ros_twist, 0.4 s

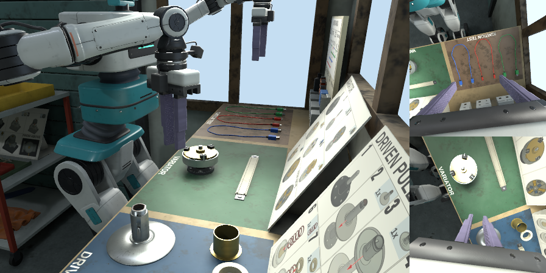R 386 -319 948, 1 -1 -100, 89 -45 1, 29. L 460 300 1081, 0 0 -100, 0 100 0, 128. Base. Camera 680 -951 1217, -31 89 -35, 94 33 0

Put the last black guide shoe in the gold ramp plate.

finished: true
